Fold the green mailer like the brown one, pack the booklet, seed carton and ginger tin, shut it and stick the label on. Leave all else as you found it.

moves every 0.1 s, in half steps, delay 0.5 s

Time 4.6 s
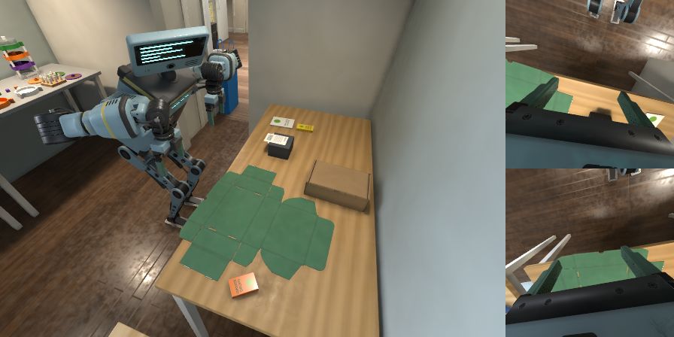C542 R423647415499600501529499596110e347599404 L455643494499600500530500595110e469600569

hold
R500494500 L500494500e505512495
R500478500e497476505 L498480500e510526488
R500462500e495460507 L498464500e509526482
R498452500e495452509 L500452502e505518479
R500456500e497454507 L500456500e501508482
R500462500500500500500e499456504 L500464500e497504484
R502470500e498458502 L502470500e497506484
R502482500e500466500 L502484500e498512486
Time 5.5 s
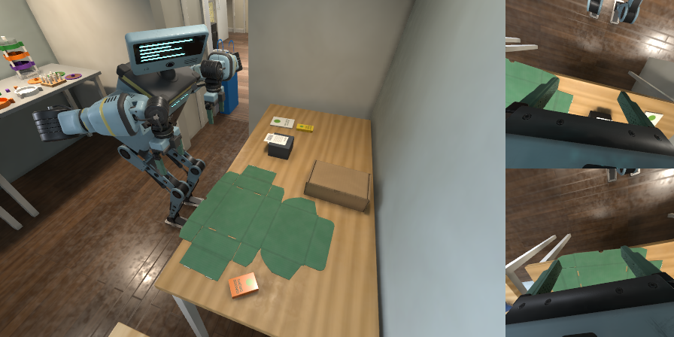C542 R423642415500600501529499596110e347594405 L455638494499600500530500595110e470604567

R502496500 Le501516492
R500502500e500498500 Le499508496
hold
hold
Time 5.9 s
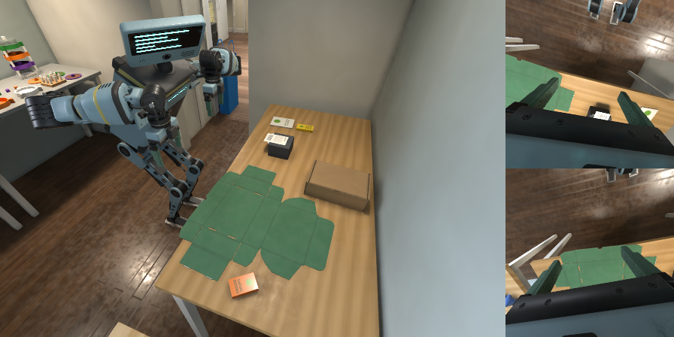C542 R423634415500600501530499596110e347584406 L455629494499600500530500595110e470605563

hold
R500500500 L500500500 B500499500
B502496499
B504493498
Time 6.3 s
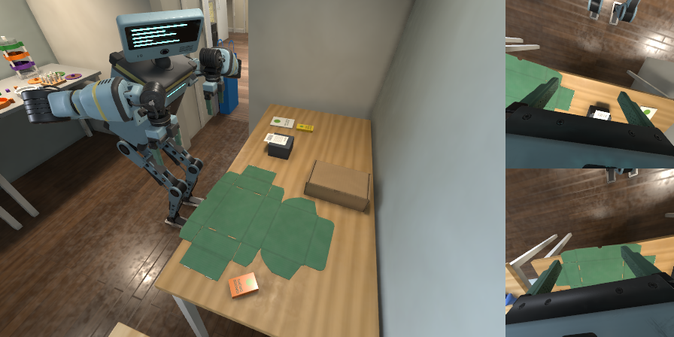C542 R423634415500600501530499596110e347582406 L455629494499600500530500595110e470607562

B506489497
B507485497
B509481496
B511478495
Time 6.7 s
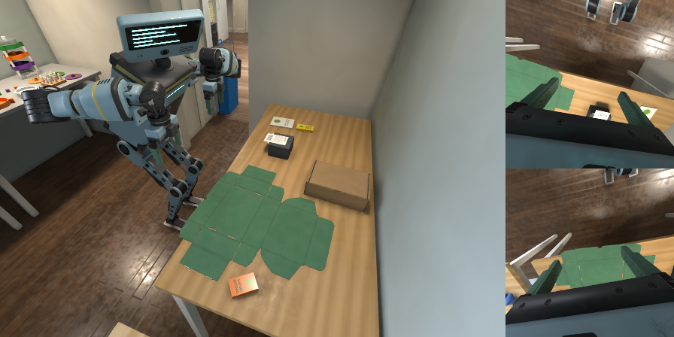C542 R423633415500600501530500596110e347582405 L455629494500600500530500595110e470607562

B512475494
B514472494
B515469493
B516467492
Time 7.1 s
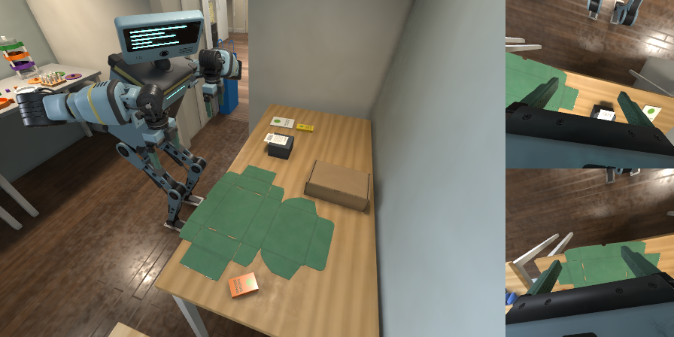C542 R423633407500600501531500595110e347582399 L455629486500600500531500595110e471607554

B517465492
B518464492
B518463492
B518462491
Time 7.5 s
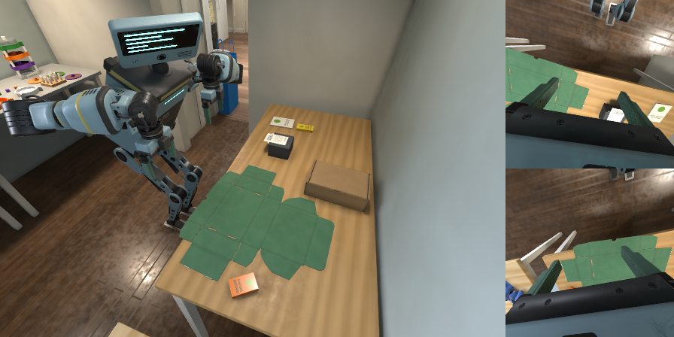C542 R422633391500600501533500595110e346582386 L456629469500600500533500594110e474607539

B519461491
B519461491
B519461491
B518462491
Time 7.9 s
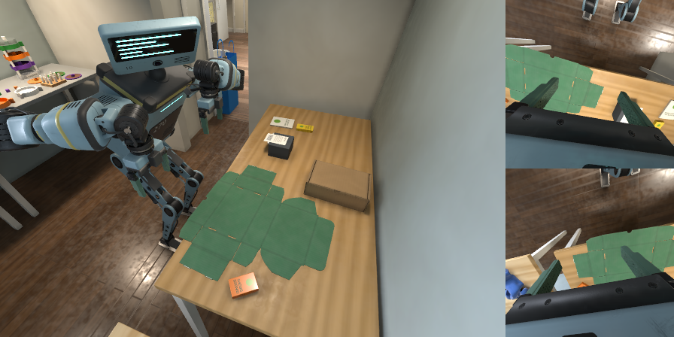C542 R421633372500600501535500594110e344582369 L457629449500600500535500594110e476607519

B518463492
B517464492
B516466492
B516468492
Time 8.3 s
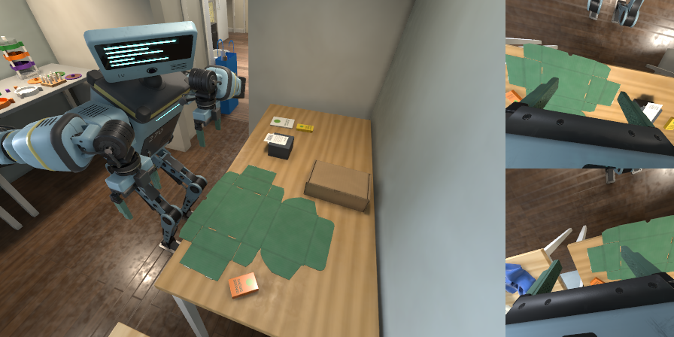C542 R419633351500600501538499593110e342582351 L457629427500600500538500593110e478607497

B515471493
B513474494
B511476495
B510479495
